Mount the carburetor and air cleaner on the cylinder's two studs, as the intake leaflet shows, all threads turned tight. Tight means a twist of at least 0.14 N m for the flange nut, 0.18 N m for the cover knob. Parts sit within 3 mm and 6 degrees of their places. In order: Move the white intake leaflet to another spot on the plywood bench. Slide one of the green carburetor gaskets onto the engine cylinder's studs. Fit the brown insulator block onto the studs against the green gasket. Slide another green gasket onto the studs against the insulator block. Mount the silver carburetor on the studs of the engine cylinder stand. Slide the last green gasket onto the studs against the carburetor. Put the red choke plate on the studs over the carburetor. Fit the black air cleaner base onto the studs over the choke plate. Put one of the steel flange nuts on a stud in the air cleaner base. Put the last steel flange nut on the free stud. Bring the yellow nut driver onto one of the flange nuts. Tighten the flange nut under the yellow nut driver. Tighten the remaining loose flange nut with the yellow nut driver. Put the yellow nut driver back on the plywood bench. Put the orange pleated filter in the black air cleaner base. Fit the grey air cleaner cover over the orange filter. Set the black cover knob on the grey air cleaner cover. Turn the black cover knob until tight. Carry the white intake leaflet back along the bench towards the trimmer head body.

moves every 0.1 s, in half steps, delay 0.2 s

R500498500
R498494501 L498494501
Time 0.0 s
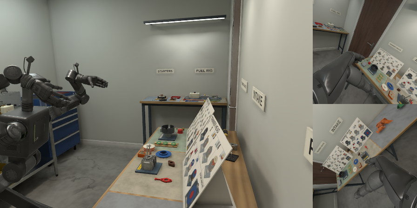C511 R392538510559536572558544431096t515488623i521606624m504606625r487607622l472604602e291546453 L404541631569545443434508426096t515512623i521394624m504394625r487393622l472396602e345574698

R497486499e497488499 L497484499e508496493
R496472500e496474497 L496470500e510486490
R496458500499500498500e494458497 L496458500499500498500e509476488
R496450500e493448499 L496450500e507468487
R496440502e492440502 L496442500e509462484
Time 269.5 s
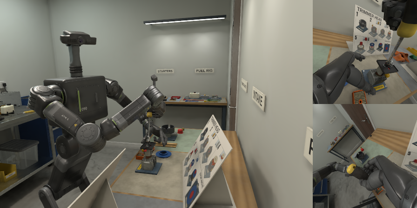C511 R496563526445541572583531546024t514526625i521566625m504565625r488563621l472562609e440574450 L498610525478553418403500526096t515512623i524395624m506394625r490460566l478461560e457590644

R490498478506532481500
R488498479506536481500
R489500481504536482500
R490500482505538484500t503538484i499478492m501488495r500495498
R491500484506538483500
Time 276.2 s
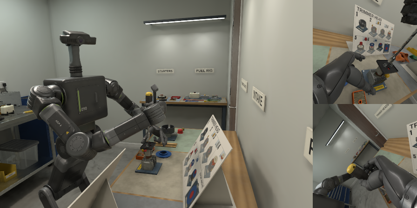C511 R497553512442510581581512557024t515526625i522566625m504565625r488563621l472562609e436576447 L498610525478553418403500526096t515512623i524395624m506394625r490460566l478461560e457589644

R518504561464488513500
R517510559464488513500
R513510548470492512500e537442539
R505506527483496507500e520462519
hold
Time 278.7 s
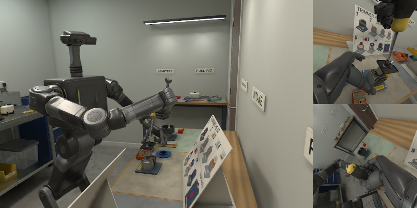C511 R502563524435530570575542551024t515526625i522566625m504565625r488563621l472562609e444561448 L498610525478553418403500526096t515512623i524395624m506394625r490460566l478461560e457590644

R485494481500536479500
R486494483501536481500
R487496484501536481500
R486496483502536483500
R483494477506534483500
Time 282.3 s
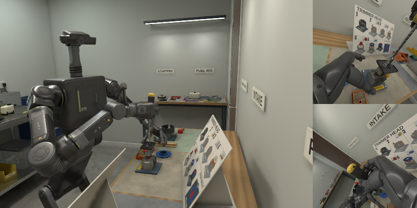C511 R498555511509517598599510489024t516526625i522566625m504564625r488562621l472562609e411579425 L498610525478553418403500526096t515512623i524395624m506394625r490460566l478461560e457590644

R518498529489462513500
R515500528489460513500
R514502529489460513500
R512502530488462516500
R510504531487464514500
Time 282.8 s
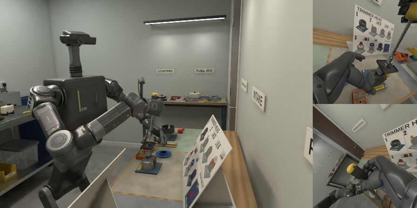C511 R501556517479524595596521516024t516526625i522566625m504564625r488562621l472562609e427572433 L498610525478553418403500526096t515512623i524395624m506394625r490460566l478461560e457590644

R508504532487462514500
R506504531489462513500
R503504530490462515500
R501506531489462513500
R498506530489464513500
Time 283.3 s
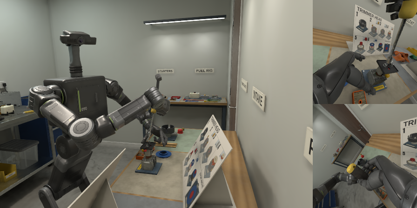C511 R503557524445528579582536544024t516526625i522566625m504564625r488562621l472562609e441564446 L498610525478553418403500526096t515512623i524395624m506394625r490460566l478461560e457590644

R497502520493476508500
hold
hold
hold
hold
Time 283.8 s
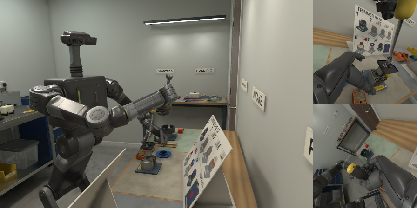C511 R503558528431527567571543556024t516526625i522566625m504565625r488562621l472562609e448558455 L498610525478553418403500526096t515512623i524395624m506394625r490460566l478461560e457590644

R498498501
hold
hold
R496496502
hold
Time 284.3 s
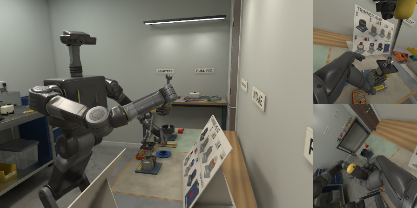C511 R503558528431527567571543555024t516526625i522566625m504565625r488562621l472562609e448558455 L498610525478553418403500526096t515512623i524395624m506394625r490460566l478461560e457590644

hold
hold
R499506494497498499500
R500516488
R499522489
R498520492499500498500
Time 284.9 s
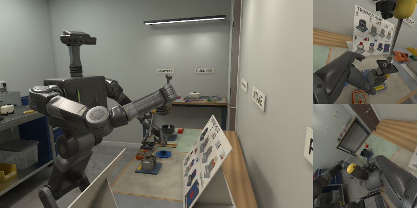C511 R503560528431528567571543555024t516526625i522566625m504565625r488562621l472562609e448558455 L498610525478553418403500526096t515512623i524395624m506394625r490460566l478461560e457590644

R495516496
R496510497e498500496
R495506496
R496500493
R495500491
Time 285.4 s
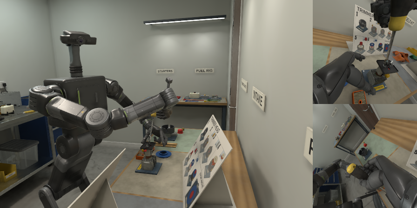C511 R503564527431529566571543555024t516526625i522566625m504565625r488562621l472562609e447560454 L498610525478553418403500526096t515512623i524395624m506394625r490460566l478461560e457590644

R494498489
R493498488
R493496488
hold
hold
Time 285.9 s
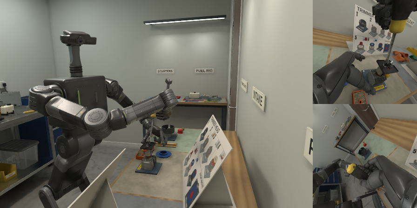C511 R502564525431529567572543555024t515526625i522566625m504565625r488563621l472562609e446560453 L498610525478553418403500526096t515512623i524395624m506394625r490460566l478461560e457590644

hold
R492496490499512494500
R490492485499526487500
R487490480501534481500
R485492481502536478500
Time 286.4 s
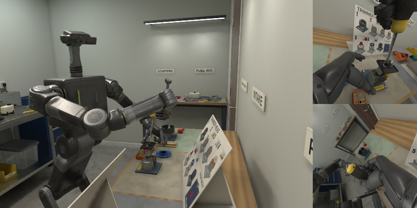C511 R502563524435531569575541552024t515526625i522566625m504565625r488563621l472562609e443562448 L498610525478553418403500526096t515512623i524395624m506394625r490460566l478461560e457590644

R483492482502536478500
R484494484501538481500
R485494485501538481500e445512446
R487494484502536483500e447508449
R484494479506532483500
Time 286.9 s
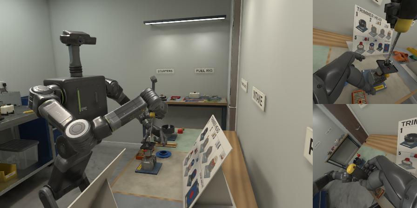C511 R500562521463538585592526528024t515526625i522566625m504565625r488563621l472562609e431568435 L498610525478553418403500526096t515512623i524395624m506394625r490460566l478461560e457590644

R483492473514528483500
R481492469516526484500
R483494468517526486500
R483496468517526486500
R483496468517526486500
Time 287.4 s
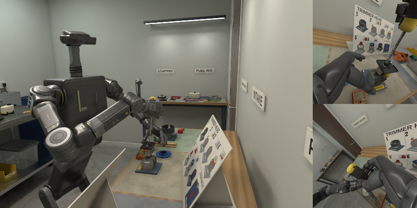C511 R498560516490534594599512506024t515526625i522566625m504565625r488563621l472562609e418573426 L498610525478553418403500526096t515512623i524395624m506394625r490460566l478461560e457590644

R481498469518526488500
R481498469519526489500
R482500471519526489500
R484500470519526489500
R485502472520526491500
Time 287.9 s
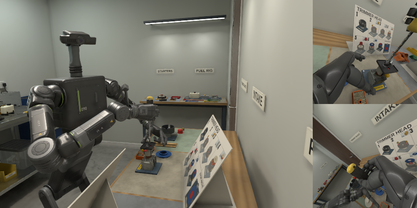C511 R495559509516518597599501484024t516526625i522566625m504565625r488563621l472562609e404581424 L498610525478553418403500526096t515512623i524395624m506394625r490460566l478461560e457589644

R484502475518526492500
R486502487513524495500
R491500496505522497500
R497502504502518499500
R499502503500514500500
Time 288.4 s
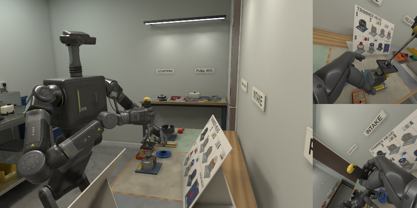C511 R492559505534505594594499466024t515526625i522566625m504565625r488562621l472562609e394596431 L498610525478553418403500526096t515512623i524395624m506394625r490460566l478461560e457589644

hold
R500500500
hold
hold
hold
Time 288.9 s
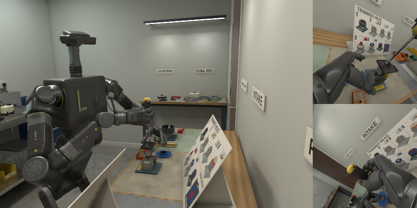C511 R493560505541505591591499459024t515526625i522566625m504565625r488562621l472562609e394600436 L498610525478553418403500526096t515512623i524395624m506394625r490460566l478461560e457590644

hold
hold
R500500496
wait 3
R501500497501502502500 Lt500498501i500503501m500503500
R502504499t503530489i498482494m501491496r501497499 Lt500492501i500509501m500509500
Rt501511498i499494499m500497499r500499500 Lt500489501i500512501m500512500
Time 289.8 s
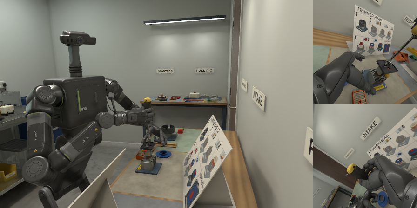C511 R493560505542505591591499458024t516526625i522566625m504565625r488562621l472562609e394600436 L498610525478553418403500526096t515512623i524395625m506394625r490460566l478461560e457590644

Rt500499500i500501500m500501500r500501500l500501500 Lt500488501i500510500m500512500
Rt500499500i501501500r500502500l500502500 Lt500488500i500509499m500512500
Rt500499500i501502500m500502500r500502500l500503500 Lt500488500i500510500m500512500
Rt500499500i500502500m500502500r500503500l500503500 Lt500496500i500501500m500502500
Rt500495499i500505499m500506499r500507500l500507500 Lt500483499i500508500m500508499r500500498l501499498
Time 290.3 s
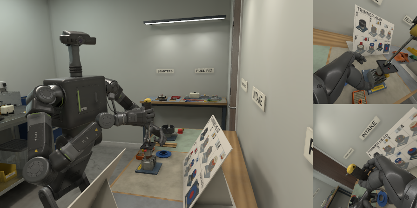C511 R493561505542505591591500458029t515523625i522568626m504566626r488564621l472563609e394601436 L498610525478553418403500526066t515494624i524413625m506413625r490460566l478461560e457590644

Rt500491499i499510499m500510499r500511500l499515500 Lt500497500i500504500m500504500r500500501l501500500
Rt500488500i499514500m500514500r500513501l501515500 Lt500488499i500506500m500507499r500500499l501500499
Rt500489500i499512500m500513500r500513500l501514500 Lt500504500i500501500m500500501r500500501l500500501
Rr500510500 Lm500499500
Rt500497500i500502500l500505500 Lr500500501
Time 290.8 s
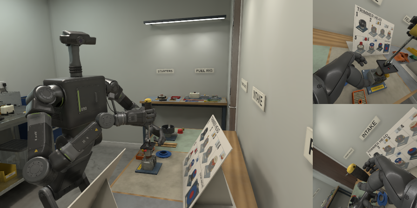C511 R493561505542505591591500458055t515512625i521582625m504581625r488579622l473581610e394601436 L498610525478553418403500526048t515483624i524419626m506420625r490460565l479461559e457590644

Rm500501500l500503499 Li500499500
hold
hold
hold
L499494498502502499500
L501472493508514498500
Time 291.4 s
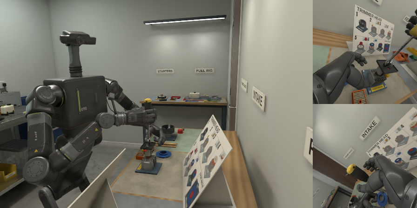C511 R493561505542505591591500458061t515509625i521584625m504585625r488584621l473587609e394601436 L498610525478553418403500526055t515488624i524418626m506418625r490460566l478461560e457590644

L500446488515526494500
L504426486520534491500
L502422487522536490500
L501420486522534490500
L499420485521534488500
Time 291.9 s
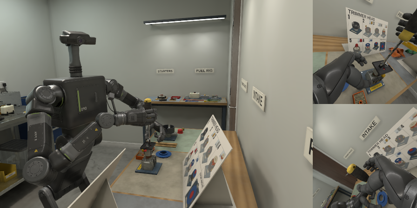C511 R493561505542505591591500458061t515509625i521584625m504585625r488584621l473587609e394601436 L498600524468562428409501541055t515488624i524418626m506418625r490460566l478461560e474575644

R497498499 L496416484522532486500
R495498496 L495412482523532483500
R487496477 L494406481525528479500
R478496452 L493402479527524478500
R469494435 L491400480529514475500
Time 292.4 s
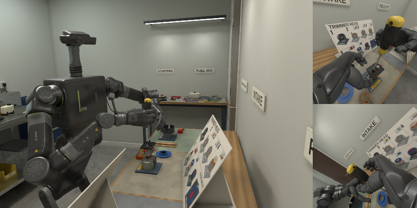C511 R493561505542505591591500458061t515509625i521584625m504585625r488585621l473587609e393600436 L497582521459577451423500564055t515488624i524418626m506418625r490460566l478461560e489569634

R466496430e439448438 L488402479530504472500
R472496440e446450447 L489410481529490473500
R478496455e457456460 L490420482528482476500
R487496475 L491436484525474479500
L492446486524472482500e536416412
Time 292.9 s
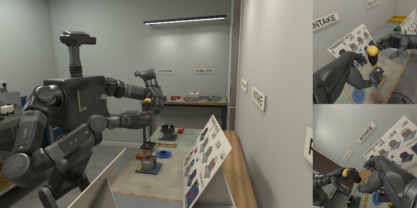C511 R487560491542505591591500458061t515509625i521584625m504585625r488585621l473587609e381590424 L496561518475593473426500567055t515488624i524418626m506418625r490460566l478461560e505557610

L493454488523468483500e526406427
L493460488522466486500e517400431
L492468486521464488500e507404434
L490480482522466490500e500412434
L489494476520468491500e494418435
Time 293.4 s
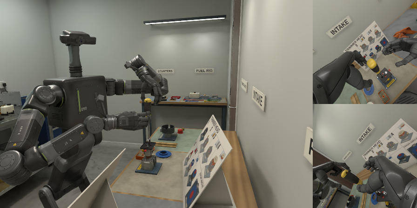C511 R486560489542505591591500458061t515509625i521584625m504585625r488585621l473587609e379589422 L495550515493599487412500547055t515488624i524418626m506418625r490460566l478461560e511536592

L490516469517472493500e490432440
L490528469511480496500e490448457
L492532473e492466473
L494522485e496486489
L497510495
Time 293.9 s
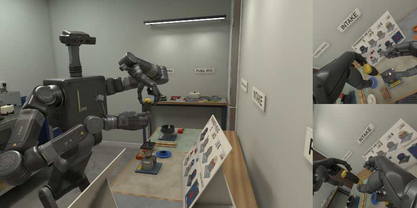C511 R486560489542505591591500458061t515509625i521584625m504585625r488585621l473587609e379589422 L494552509500600500403500526055t515488624i524418626m506418625r490460566l478461560e509521580

hold
hold
hold
hold
hold
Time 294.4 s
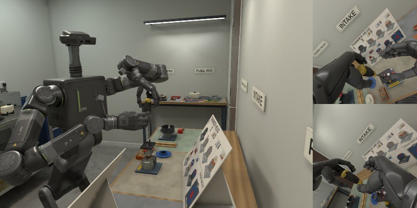C511 R486560489542505591591500458061t515509625i521584625m504585625r488585621l473587609e379589422 L493554507500600500403500526055t515488624i524418626m506418625r490460566l478461560e509521580

R498498505
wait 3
Lt500497500i500503500m500502500
Lt500491500i500508500m500508500
Lt500488500i500512500m500512500
Lt500489500i500512500m500512500
Lt500491500i500506500m500510500
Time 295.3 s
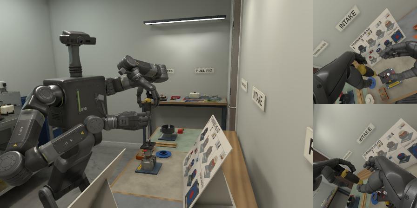C511 R486560489542505591591500458061t515509625i521584625m504585625r488585621l473587609e380589423 L493554507500600500403500526045t515483624i524423626m506423625r490460566l478461560e509521580

Lt500497500i500505500m500505500
Lt500496499i500504499m500502499
Lt502481494i499511497m500509496r500500498l500500498
L499498503500508500500t503467488i498516495m499515494r500500497l501500497e499494510
L499498503500544500500t503469488e498482554
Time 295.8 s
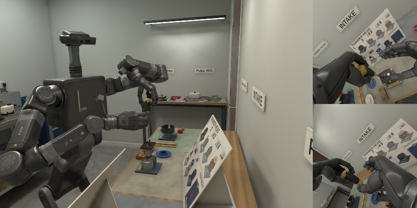C511 R486560489542505591591500458061t515509625i521584625m504585625r488585621l473587609e380589423 L493554507500600500403500526027t515475624i524434625m506432625r490460566l478461559e509521580

L499498503500588500500t502476492i498513496m500513495r500500497l501499497e499498594
L497496504498616501500i498514496r500500497
R498498505 L498498505498624501500t502475491m500514495l500500498
L498498505498624501500t501474491i498515496r500500497l500500498
L499498503497624499500t501476492i498513496m500512495l500500498
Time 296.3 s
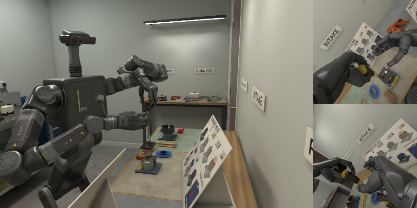C511 R486560489542505591591500458061t515509625i521584625m504585625r488585621l473587609e379589423 L493554507500600501447499585025t516474624i524434625m506433625r490460561l479460555e509524597

L499496498497620499500t501478493i498512496m500511496r500499497l500499498
L499496498498620501500t501481495i498510497m500510497l500499498
L499496498498620501500t500483495m500509497r500499498
L498498501498624501500i498509497r500499498e512526439
L498498501500624500500t500484496i498509498m500508497l500499499
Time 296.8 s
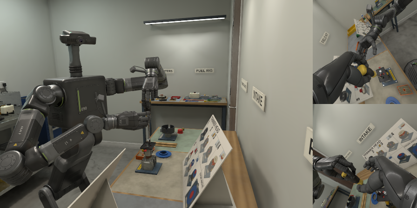C511 R486560489542505591591500458061t515509625i521584625m504585625r488585621l473587609e379589423 L493554507500600501532499595026t516474624i524434625m506433625r490459557l478459552e510536599

L498498501500626500500t501482495m500509497r500499499e507500405
L496496500500626500500t501478493i498511497m500511496r499498499
L496498500499624498500t501481495i499510497m500509497r500499500e494474401
L496498500499590498500t500492499i499504499m500504499
Lt500501500i500499500m500499500r500501500e495476471
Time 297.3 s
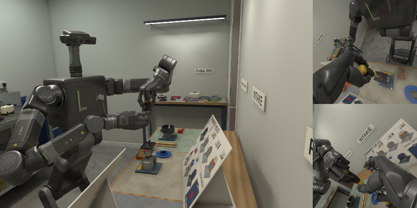C511 R486560489542505591591500458061t515509625i521584625m504585625r488585621l473587609e379589423 L493554507500600500599500514026t516474624i524434625m506433625r490457556l478458551e511537578

R497496504500500500500 L497496504500506500500t500501500r500501500
L500498504500492500500t500502500i500498500m500498500
L500500504500458500500t500502500i500498500m500498500
L501500502500416500500t500504500i500495500m500495500r500500501l500500501
L499498503500384500500i500495500m500496500r500501502l500502503e502498608
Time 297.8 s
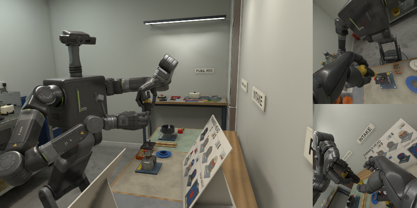C511 R486560489542505591591500458061t515509625i521584625m504585625r488585621l473587609e379589423 L493554507500600500599500513031t515477624i524432626m506430625r490458556l478458551e511534576

L498498505500374500500t500502500r500501506l500501504
L498496505500372500500r500501505l501501503
L497496504497372499500l501502503e483468594
L497498499497378499500r500500502l501502503
L497498499497382499500r500500502l501501503
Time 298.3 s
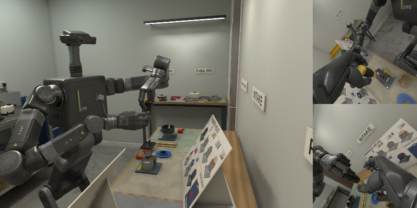C511 R486560490542505591591500458061t515509625i521584625m504585625r488585621l473587609e379589423 L493554507500600501544499590039t515480624i524427626m506426626r490459562l478460555e510531600

L497498499498384501500r500500502
L497496499500384500500r500500502l500500502
L497498499500382500500r500500502e494436460
L497498499500378500500
L497498499500374500500t500495500i500506500m500505500
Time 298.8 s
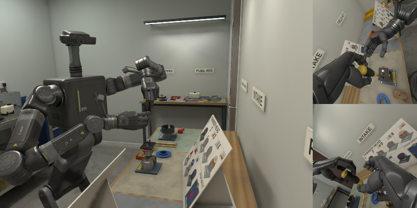C511 R486560489542505591591500458061t515509625i521584625m504585625r488585621l473587609e379589423 L493554507500600501444500583039t515480624i524427626m506426626r490460565l479461559e507519602

L497498499500372500500e486430391
L499498498499394498500t500495500i500506500m500505500e477430408
L500498500501440497500t500496500i500504500m500505500
L499498503502500499500t500495499i499504499m500503499e490480503
L498498505501562502500t501483495i499509497m500508496r500500498l500499498e508524557
